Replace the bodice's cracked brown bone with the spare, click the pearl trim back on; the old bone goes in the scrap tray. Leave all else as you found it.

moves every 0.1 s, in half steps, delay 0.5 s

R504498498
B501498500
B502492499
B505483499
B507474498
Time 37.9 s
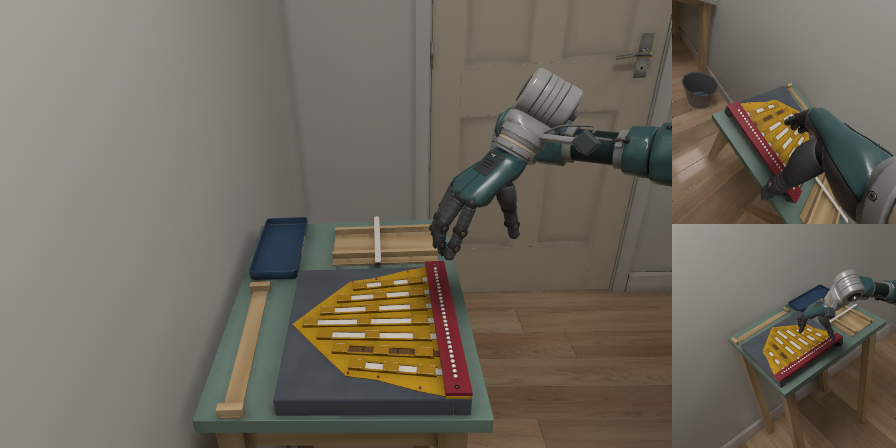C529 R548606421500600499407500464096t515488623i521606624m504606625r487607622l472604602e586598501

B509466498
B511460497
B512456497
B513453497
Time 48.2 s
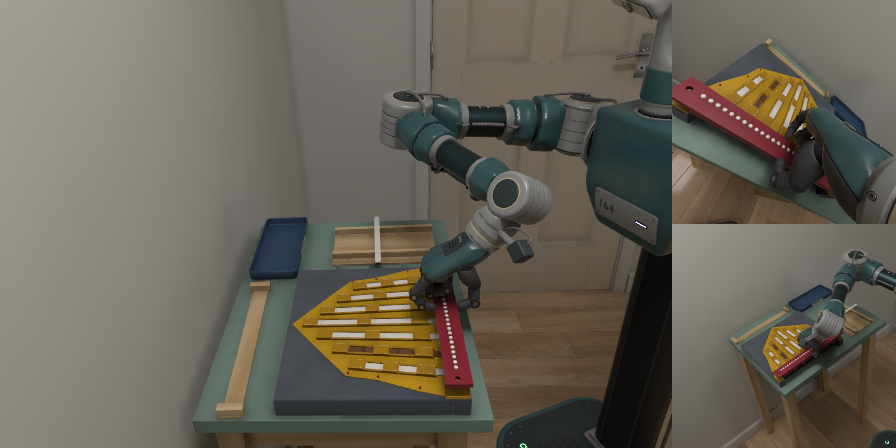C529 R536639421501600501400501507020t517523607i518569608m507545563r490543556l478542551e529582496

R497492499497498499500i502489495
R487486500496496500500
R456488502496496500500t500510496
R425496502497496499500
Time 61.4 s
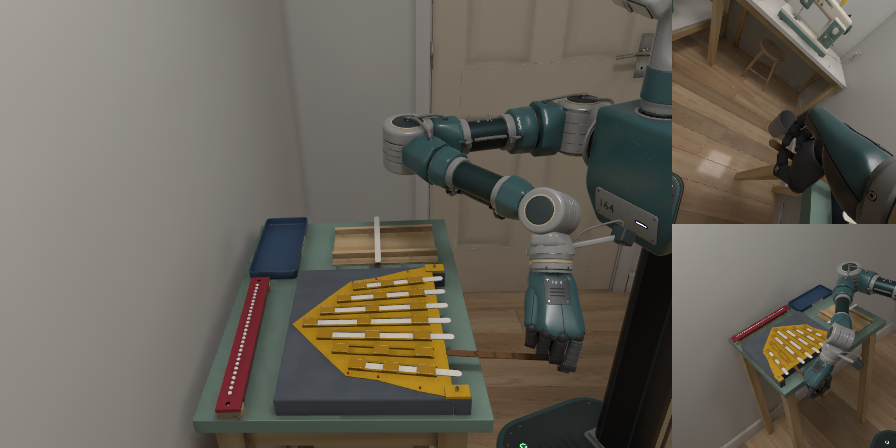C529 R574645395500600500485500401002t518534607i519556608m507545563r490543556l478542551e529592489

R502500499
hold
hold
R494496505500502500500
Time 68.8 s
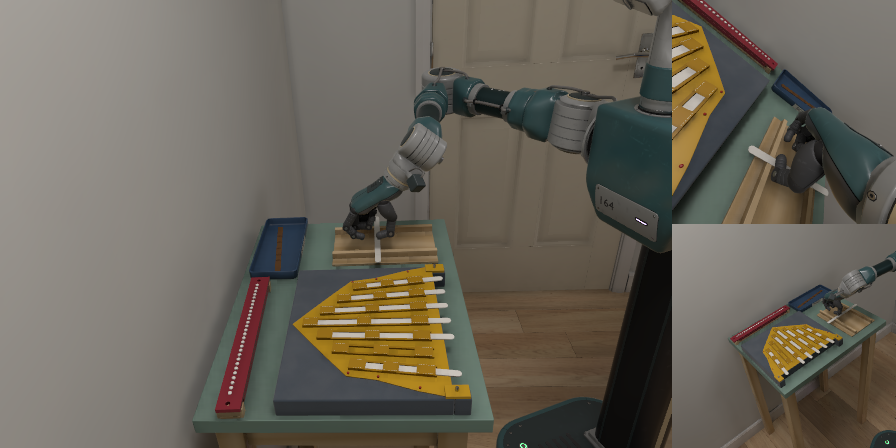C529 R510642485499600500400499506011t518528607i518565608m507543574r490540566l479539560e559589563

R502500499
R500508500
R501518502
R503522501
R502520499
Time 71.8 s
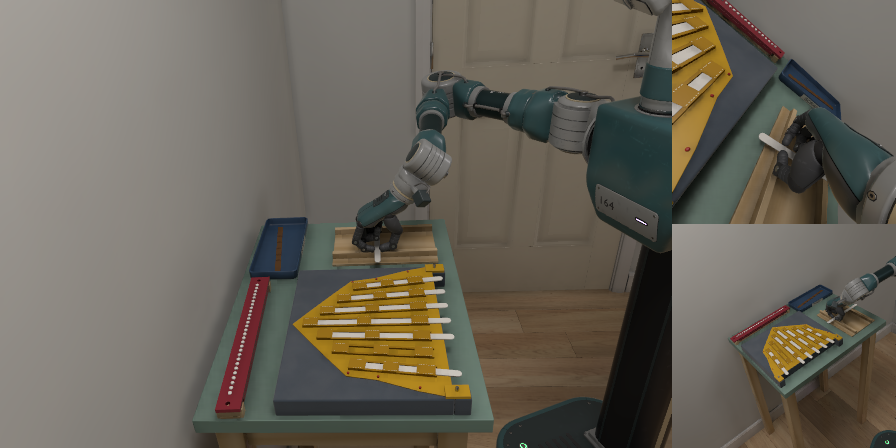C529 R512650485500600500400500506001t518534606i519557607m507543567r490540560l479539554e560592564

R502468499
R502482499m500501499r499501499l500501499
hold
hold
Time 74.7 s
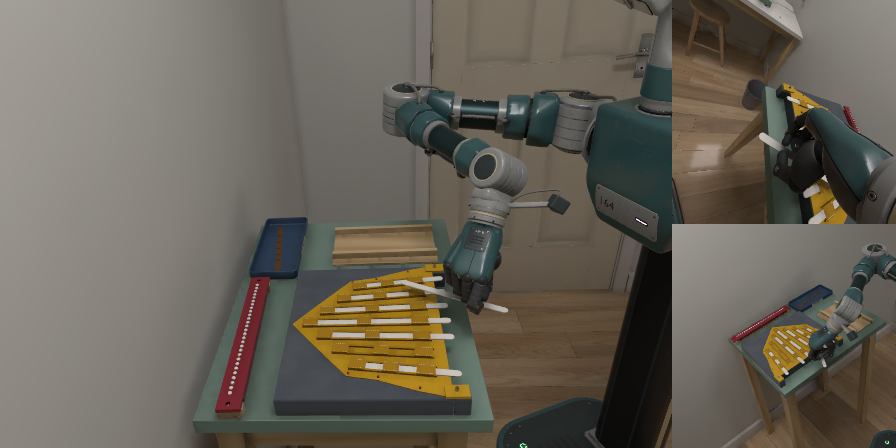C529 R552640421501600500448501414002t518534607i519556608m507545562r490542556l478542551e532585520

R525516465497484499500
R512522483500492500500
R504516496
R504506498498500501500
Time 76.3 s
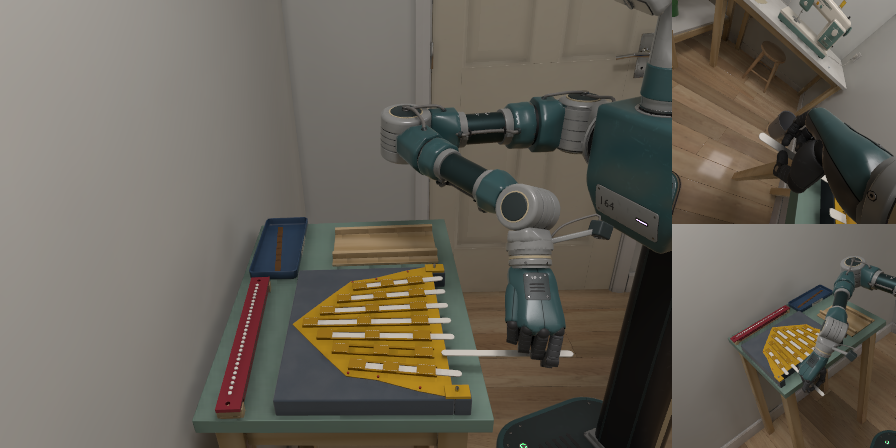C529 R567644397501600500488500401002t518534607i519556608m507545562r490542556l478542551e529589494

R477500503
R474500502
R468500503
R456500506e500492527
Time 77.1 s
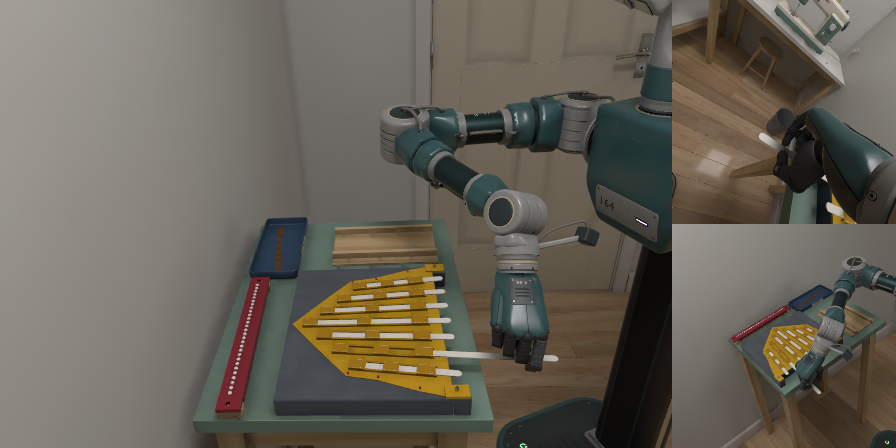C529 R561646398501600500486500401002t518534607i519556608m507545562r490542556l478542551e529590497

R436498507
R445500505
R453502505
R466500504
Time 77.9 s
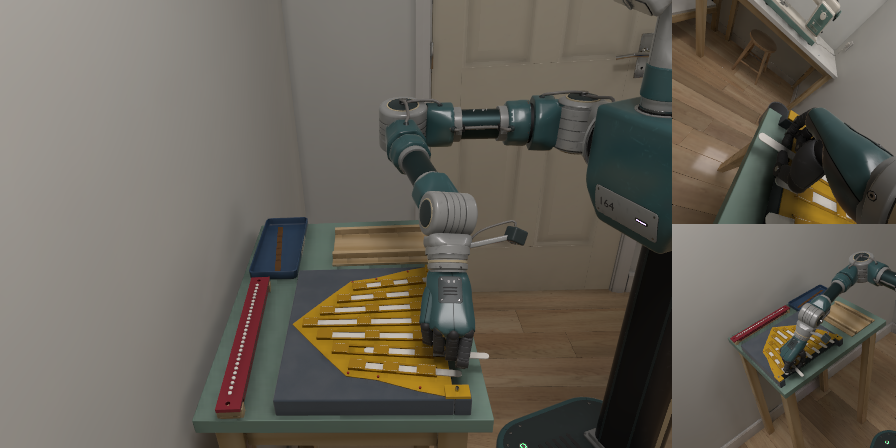C529 R536646401501600500486500401002t518534607i519556608m507545562r490542556l478542551e529589507

hold
Rt500504498i501495497r500501500
Rt500501499i500498499
Rt500499500i500501500r500499500
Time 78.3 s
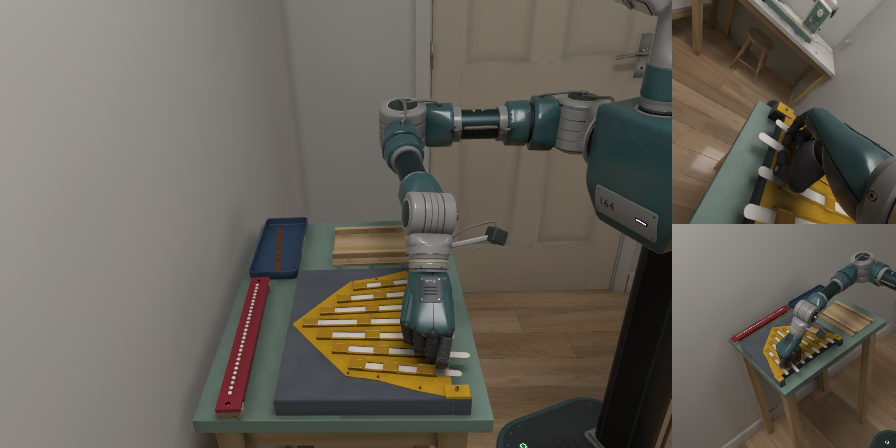C529 R530646402501600500486500401002t518534607i519556608m507545562r490542556l478542551e529590508

Rt500498500i500502500r500499500
Rt500497500i500503500
Rt500497500i500504500
Rt500497501i499503501
Ri499503501
R504500498t500498501
R513500498
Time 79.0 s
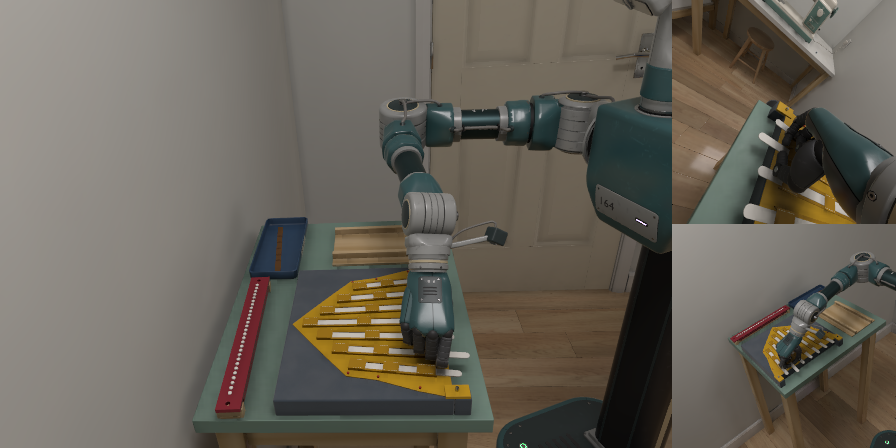C529 R530646402501600500486500401003t518533606i519557607m507545562r490542556l478542551e529590508

R521500498500502500500
R527500496501502502500
R525500496
R516500496
Rt500502500i500501500m500500501r500500501l500500501
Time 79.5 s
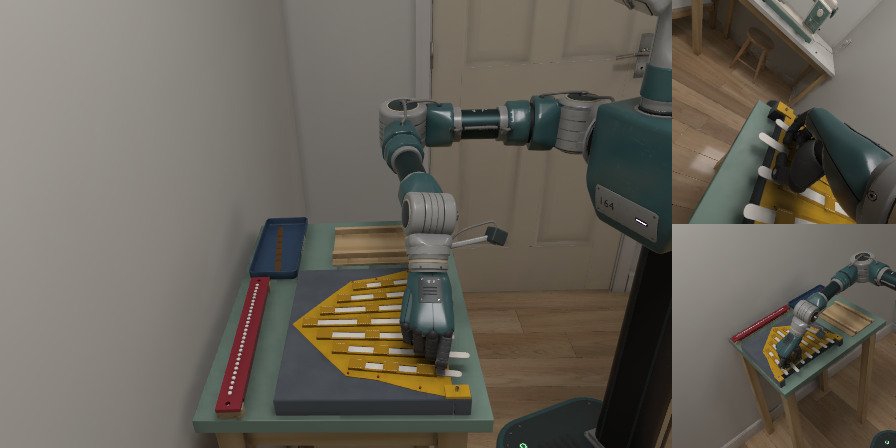C529 R530646402501600500486500401007t518530606i518560607m507545562r490542556l478542551e529590508

hold
Rt499503499i500498500m500499512r500499510l501497509
Rt499505499i500495500
hold
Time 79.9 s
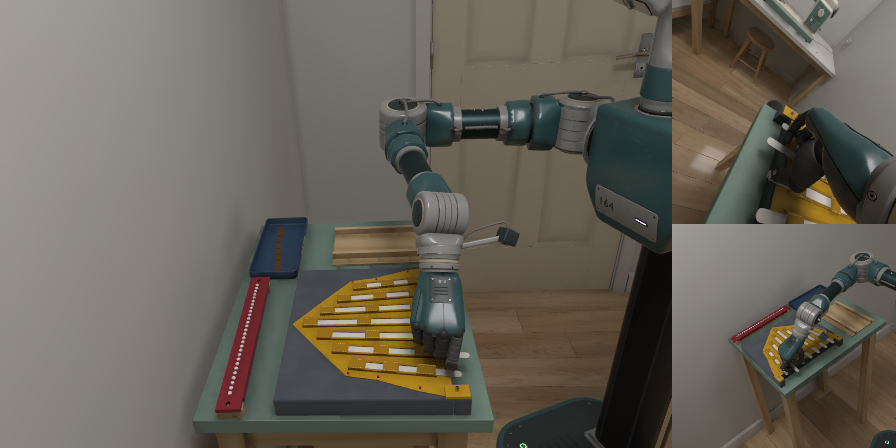C529 R534646401500600500485500401009t518529607i518561608m507545562r490542556l478542551e529589508

Rt500504500i500495500
Rt500499500i500495500
Ri500499499
Rt501502498i501497498m500500498r500500498l500500499
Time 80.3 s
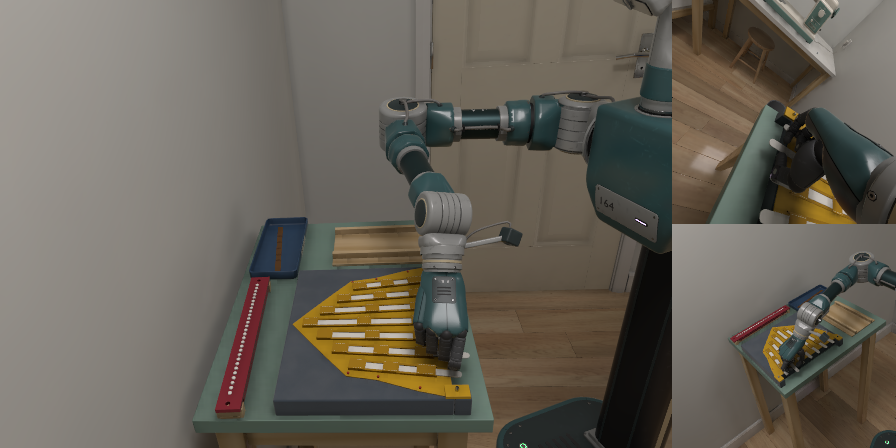C529 R535646401500600500485500401007t518531607i518561608m507544565r490541559l478541553e529589508

Rt501506497i501496497m500500497r500500497l501500497
Rt501506497
R496500500t501507497i501494497m500500497r500500497l501501497
R486500503m500500497r500500497l501500497
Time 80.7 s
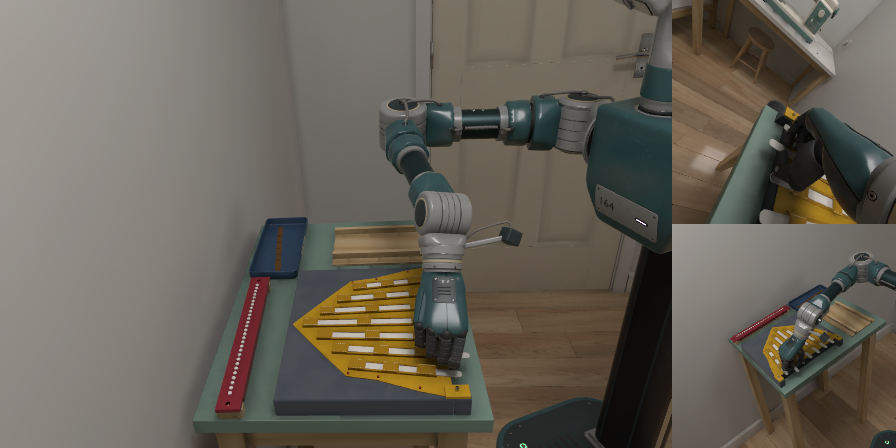C529 R535646401500600500485500401002t517534607i518557609m507544574r490541566l479539560e529589507

R479500504i501493497m500500497
R481500503m500500497r500500497l500500498
R489500501
Rm500500497r500501497l500500498
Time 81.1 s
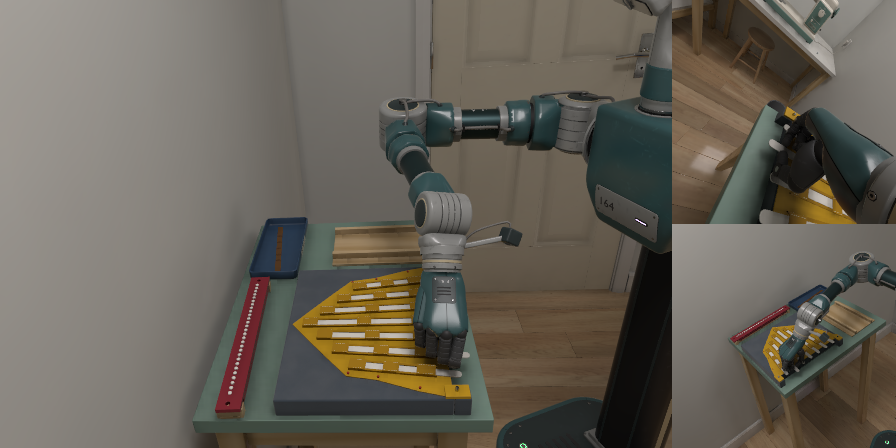C529 R535646401500600500485500401002t518534606i519556608m507544572r490541564l479539557e529589507

hold
Rm500500497r500501498l500501498
Rt501505497i501495497l500501499
Rt500502499i500498499m500500501r500500501l500500501
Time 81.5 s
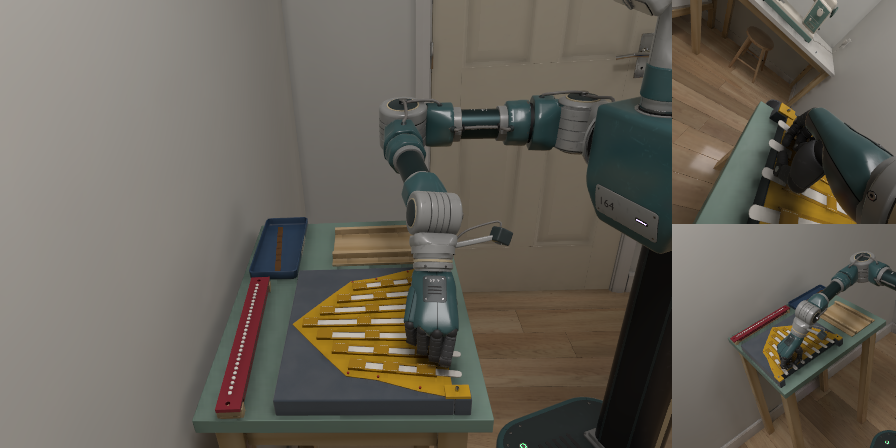C529 R531646402500600500485500401002t518534607i519556608m507544568r490540561l479539554e529589508

Rt500499500i500501500
Rt500498500
Rt500497500i500503500
Rt500497500
Rt500497500i499505500
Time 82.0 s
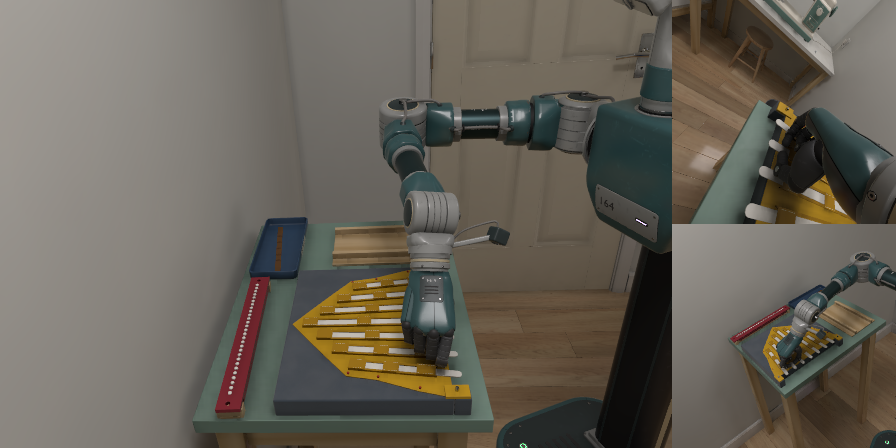C529 R530646402500600500485500401002t518534607i519556608m507544564r490541557l479540552e529589509

hold
R502498499i499504500
R502486499i500502501
R499472498500502500500t500497500i499505500m500500502r500499502l500500501
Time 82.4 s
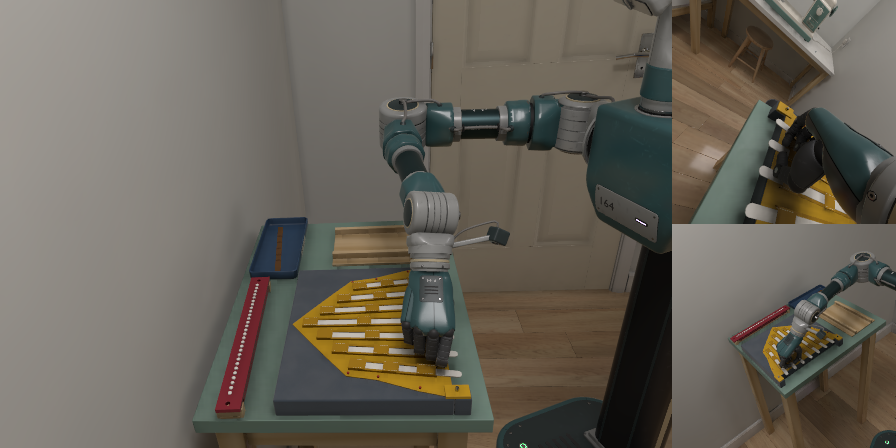C529 R530646402500600500485500401004t517532607i519557608m507544566r490541559l479539553e529589509

R489464501500508500500t499492501i499509500m500499505r500498503l500500502e502474504
R476466505500516500500t498488501i498514499m499500506r500498503e502476508
R459476512500524500500t498490501m499500505r500500502l500500502
R445490516500532500500t499495499m500500503r500500502
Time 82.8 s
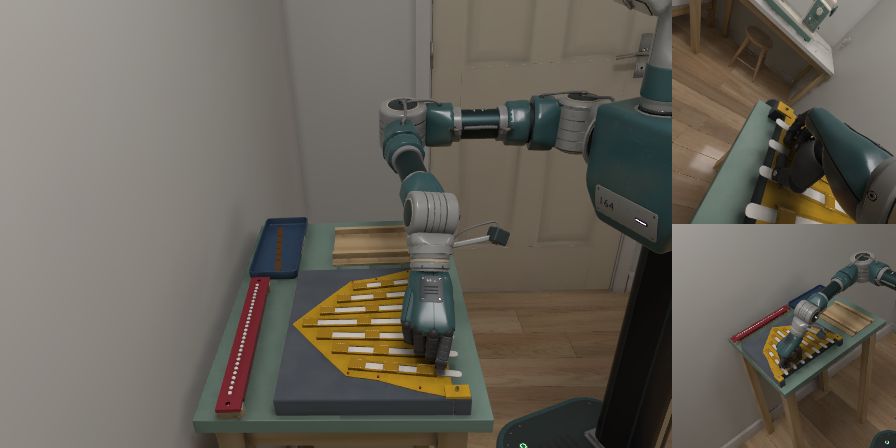C529 R530646402500600500485500401009t517529607i518562608m507544566r490541559l479539553e529589509

R437500518501538502500m500500502r500500502l500500502
R433500518501540502500r500500502
R433500518500540500500r500500502l501500502
R433500518500538500500
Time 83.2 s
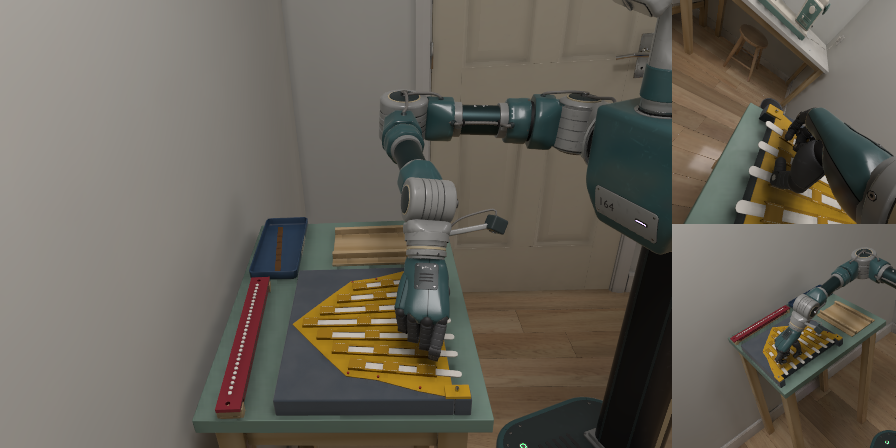C529 R528640403500600500480500402020t517522608i517571608m507543570r490539561l478539555e530585509

R433500518501538502500r500501502l501500502
R433498518501540502500
R433498518501540502500l500500501
R433500518501540502500
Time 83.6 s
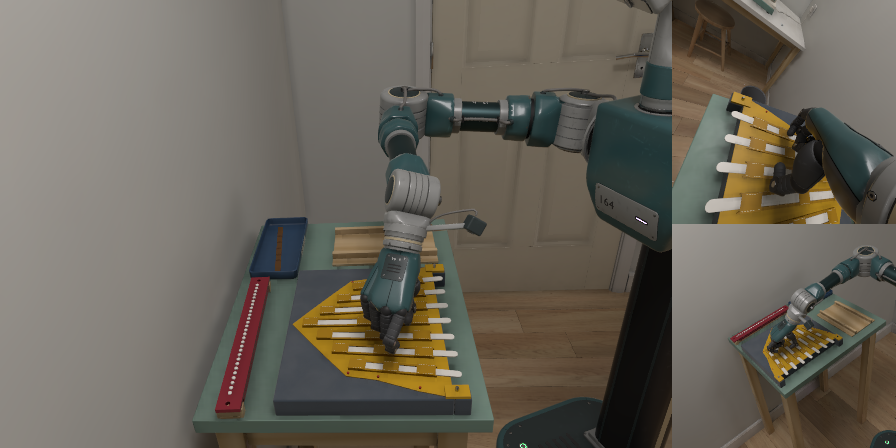C529 R515639407500600500455500411029t516517607i516577607m506544574r490539564l478539557e530584511

R433500518500538500500
R435500517500538500500
R433500518501540502500
R433498518501540502500
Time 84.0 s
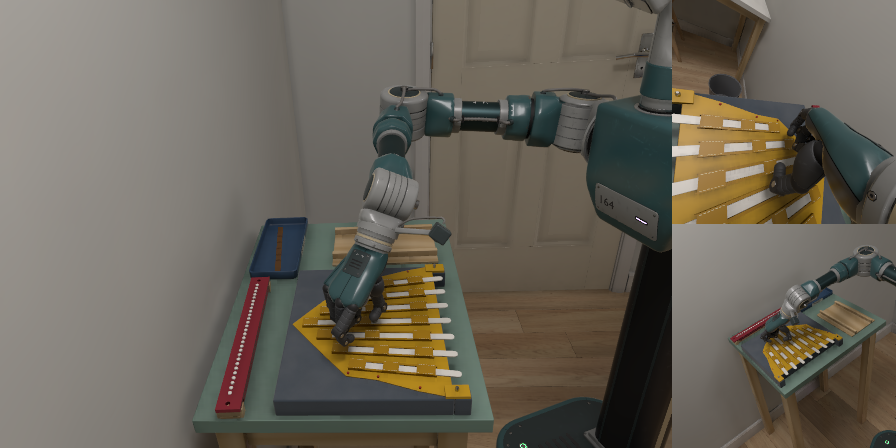C529 R500639411500600500432500427029t516517607i516577607m506544574r490540566l479539559e530584511

R433498518501540502500
R433498518501540502500
R433500518501540502500
R435500517501538502500
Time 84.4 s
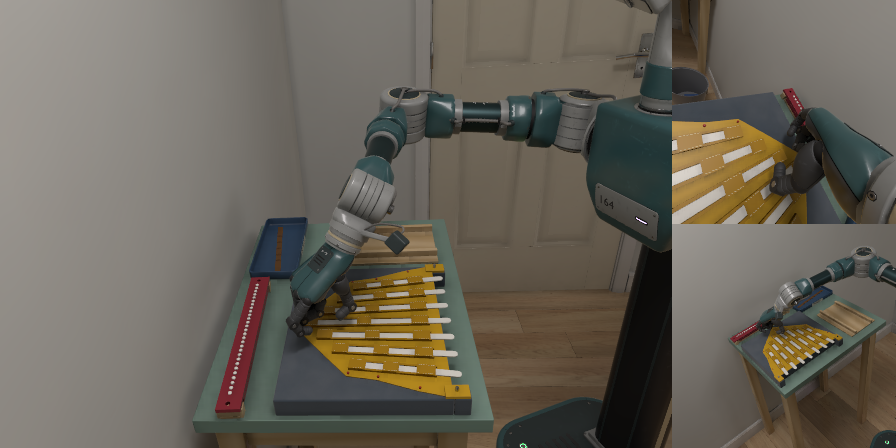C529 R485639415501600500414501449029t516517607i516577607m506544574r490540566l479539559e530584508

R436508519501532502500
R439516517501526502500
R453520514500516500500
R472520507
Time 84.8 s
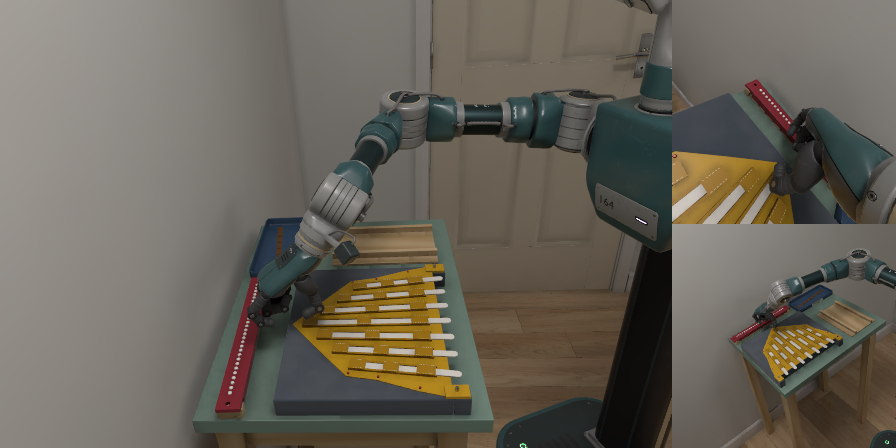C529 R470639419501600500403501477029t516517607i516577607m506544574r490540566l479539559e529584501

R488512504
hold
hold
R504498498
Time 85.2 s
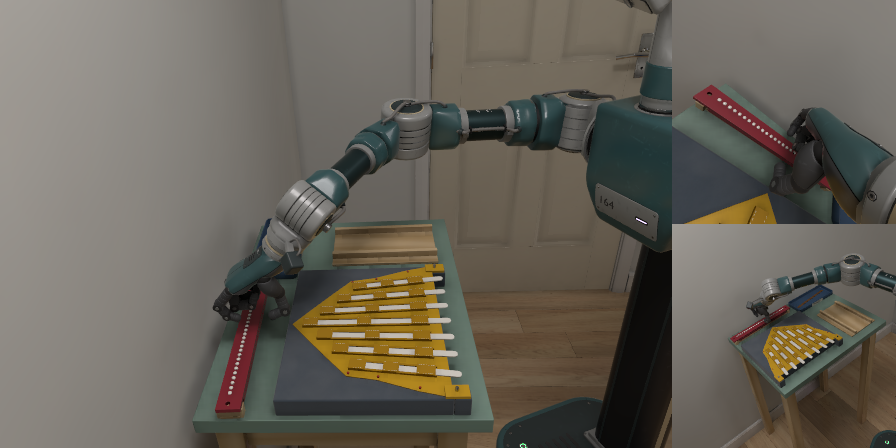C529 R456641423501600500400501500029t516517607i516577607m506544574r490540566l479539559e529586492

R504500498
R504510498
R505524497
R504528498
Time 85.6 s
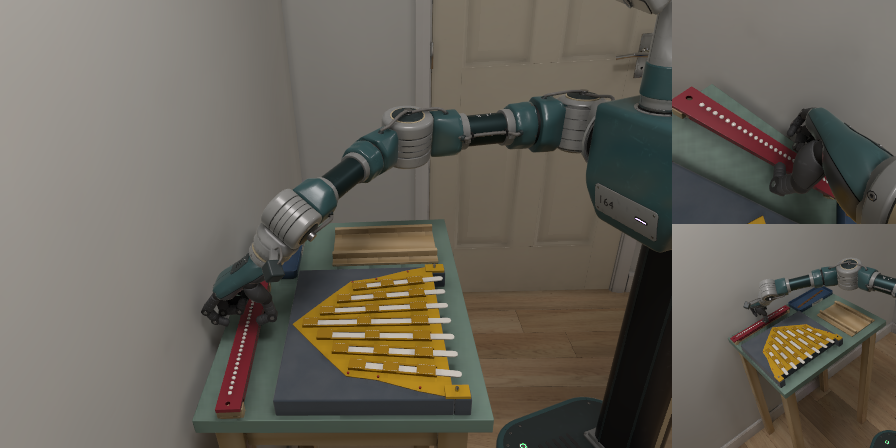C529 R451644424501600500400501503029t516517607i516577607m506544574r490540566l479539559e529588489

R504524498
R504512498
hold
hold
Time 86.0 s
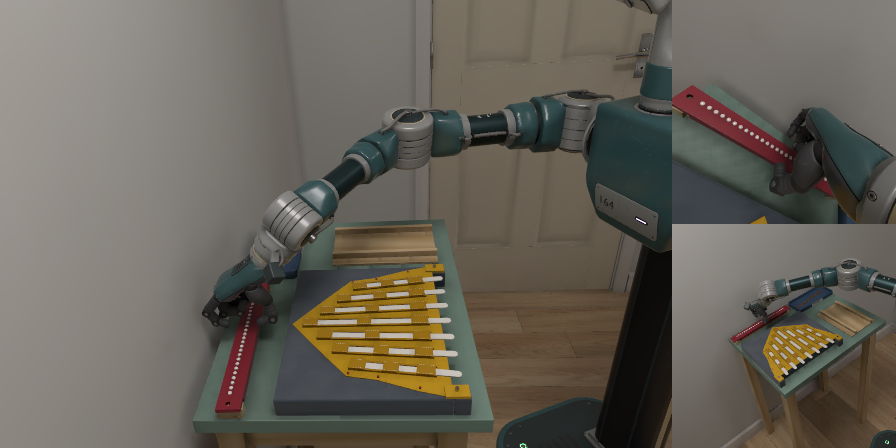C529 R452645424501600500400501503029t516517607i516577607m506544574r490540566l479539559e529589489

Rt500502500i500497500
Rt501508500i501492501
Rt502512500i501488501
Rt502511500i501489500
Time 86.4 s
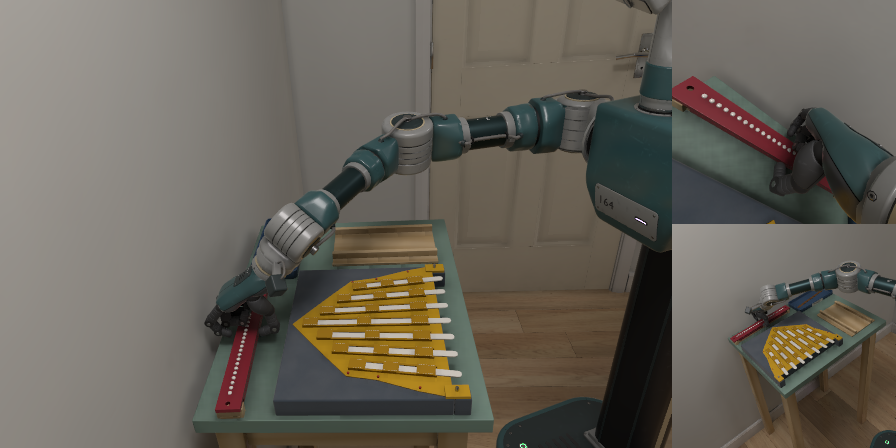C529 R452650424501600500400501503029t516517607i516577607m506544574r490540566l479539559e529591488

Rt501503500i500499499
Rt500499498i501496497m500500499r500500499l500500499
Rt500501497i501494496m500500497r500500497l500500498
Rt500502498i501494498l500500497
Rm500500497r500500497
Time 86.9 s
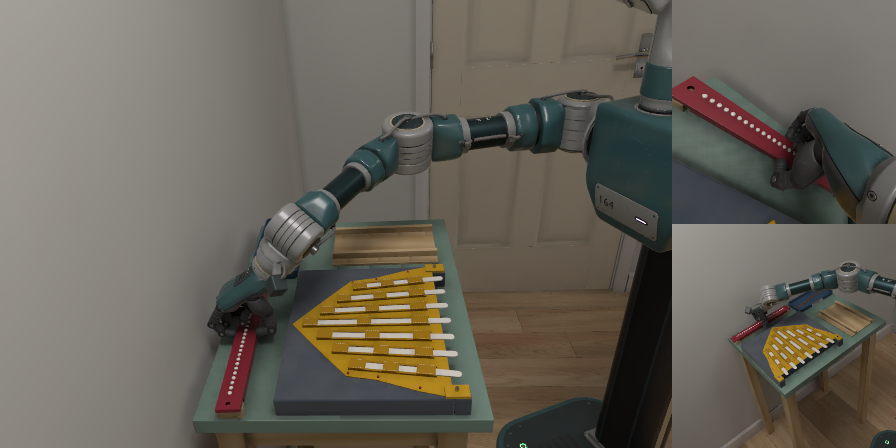C529 R452650424501600500400501503019t516523607i517570609m506544574r490540566l479539559e529591488

Rt500504499i501494499m500500497r500500497l500501498
Rm500500497l500501498
Rt500505498i501493498m500500497r500501498
R504490500
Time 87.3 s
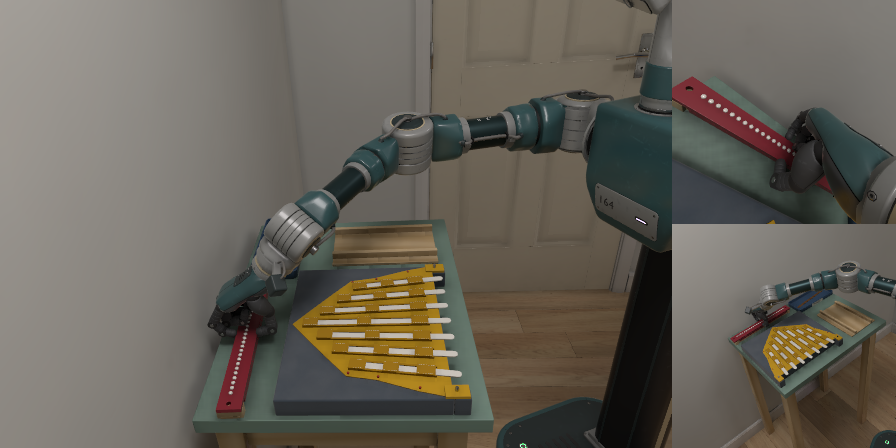C529 R452650424501600500400501503020t517522606i517569607m506544572r490540565l479539558e529591488

R504478498t500507498i501492497m500500498r499501498l500501498
R502456499t500508497i501490496m500501498r499501498
R502442499
R503446501t500509497i502489496m500501498r500501498l500500498
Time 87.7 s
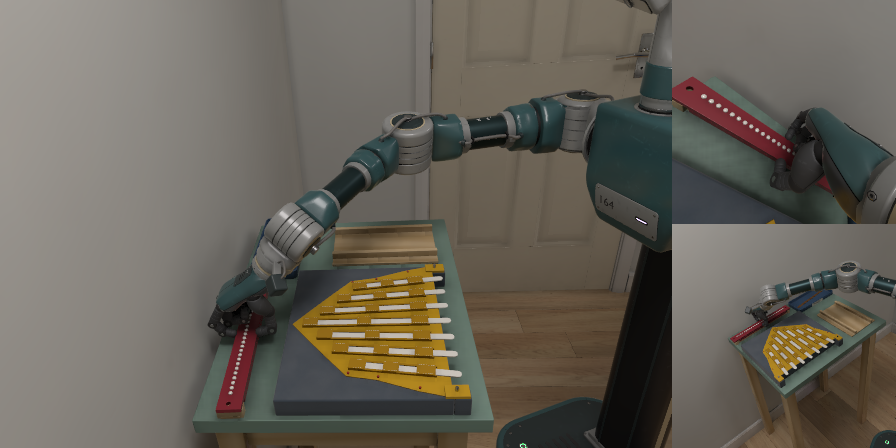C529 R452650424501600500400501503020t517522607i517569608m506544568r490540561l478540555e529591488

R504462500
R504480498
Rt500510496m500500498r500501498l501501499
hold
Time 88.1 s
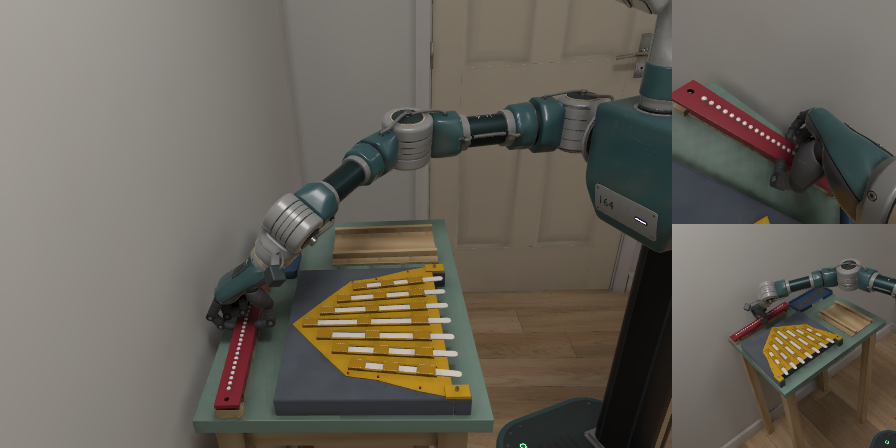C529 R452644424501600500400501503020t517522607i517569608m506544566r490542559l478541553e529589489

hold
R515498499
R533498499
R562496498
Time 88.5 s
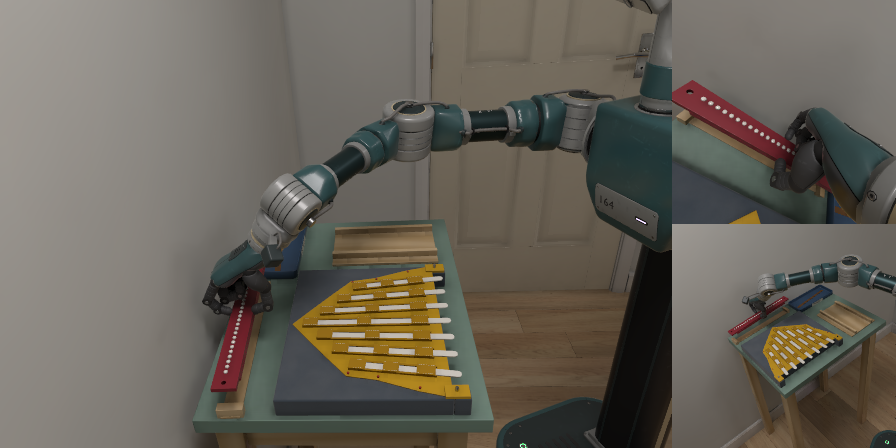C529 R452637424501600500400501503020t517522607i517569608m506545564r490542558l478541552e530585489

R586496497498502501500
R604498497
R611500498
R614498496499502498500e504480530
R614498495e504482521
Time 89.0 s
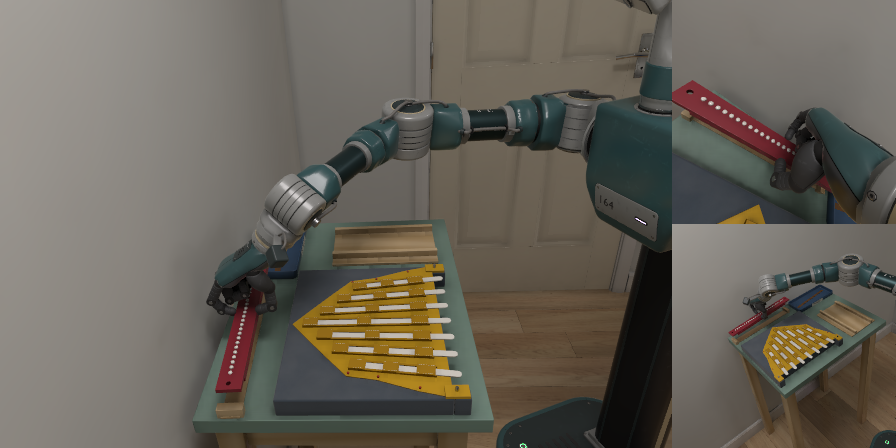C529 R455637423501600500400501503020t517522607i517569609m506545563r490543556l479542551e529584491

R614498495
R614500496499502498500
R614500496
R614498496
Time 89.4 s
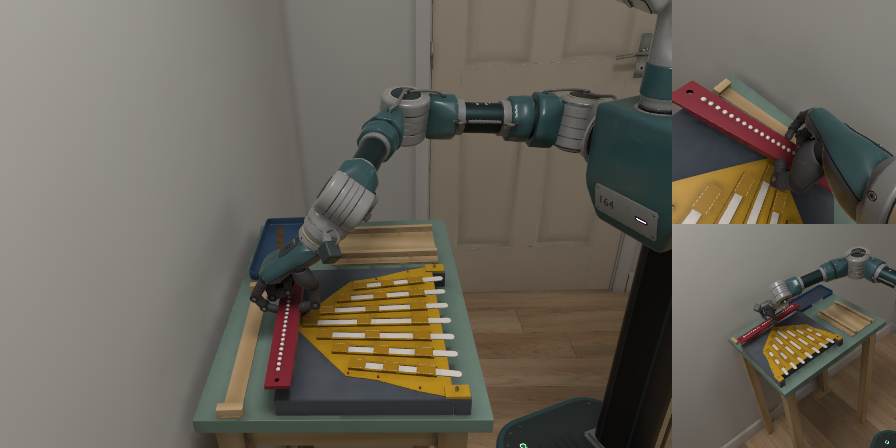C529 R474637423499600499400499504020t517522607i517569609m506545563r490543556l479542551e529581502

R614498495500500500500
R614498495
R609500495499502498500
R598504496499502498500
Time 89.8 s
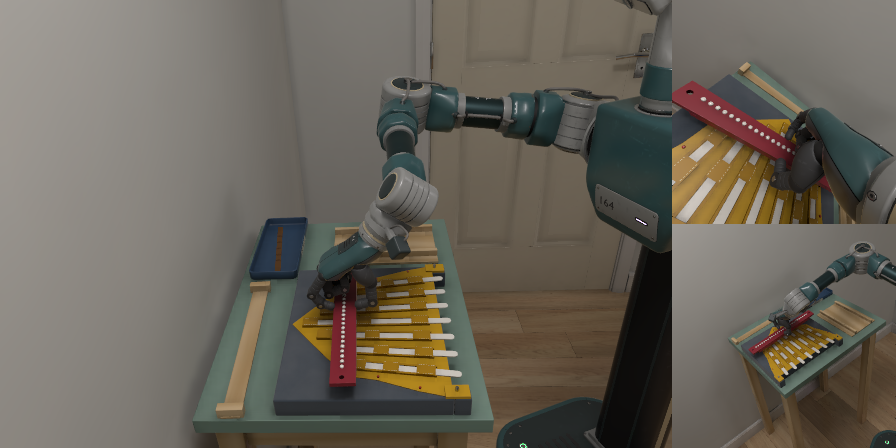C529 R498637422500600498400500505020t517522607i517569609m506545563r490543556l479542551e530578506

R570512496
R539516498
R517512498
hold
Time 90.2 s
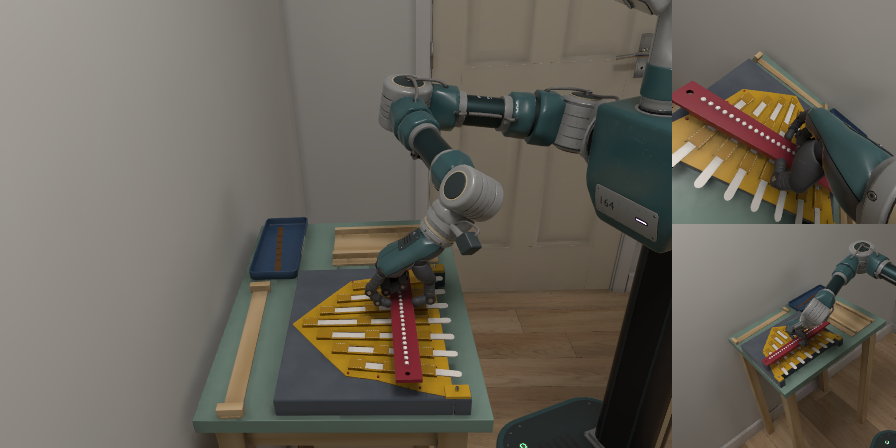C529 R521637422499600497400499506020t517522607i517569609m506545563r490543556l479542551e530577503

hold
hold
R501508497
R501516497498500501500
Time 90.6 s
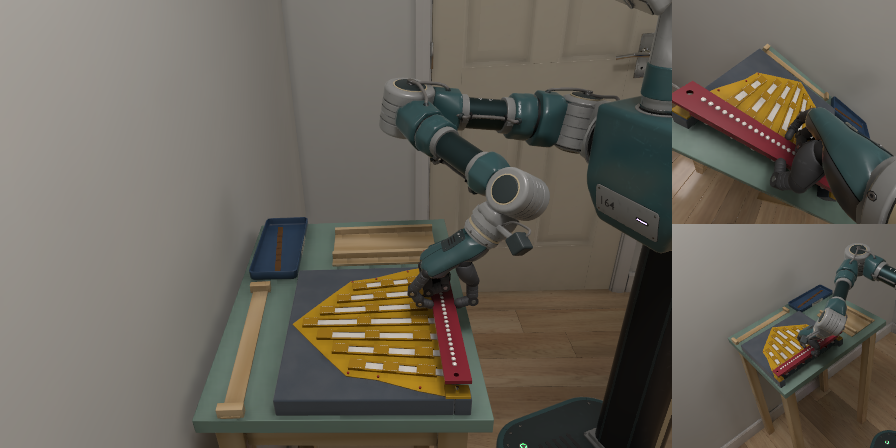C529 R536639421499600496400499507020t517522607i517569609m506545563r490543556l479542551e530577498

R501518497
R502516499
R502514499
R502512499
